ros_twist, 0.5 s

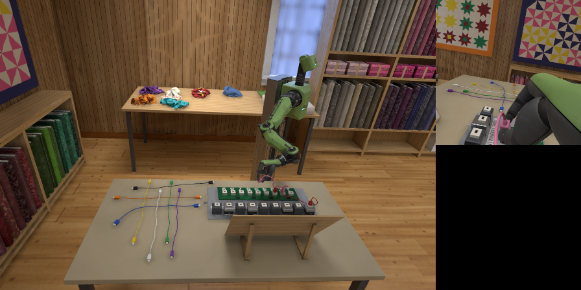R 299 -809 1009, -1 -60 -80, -75 -52 40, 2, tips 15 35 124, 16 59 125, 6 45 62, -10 43 56. Base. Camera 840 -1827 1801, -56 68 -47, 75 66 6

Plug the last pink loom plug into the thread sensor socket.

twist: {linear: {x: 0.161, y: 0.020, z: -0.068}, angular: {x: 0.21, y: -0.53, z: 0.18}}
gripper: {position: 0.000}
thumb: {thumb_x: 0.000, thumb_y: 0.000, thumb_z: 0.000}
index: {index_x: 0.000, index_y: 0.000, index_z: 0.000}
middle: {middle_x: 0.000, middle_y: 0.000, middle_z: 0.000}
ring: {ring_x: 0.000, ring_y: 0.000, ring_z: 0.000}
cmd_vel: {linear: {x: 0.000, y: 0.000}, angular: {z: 0.000}}
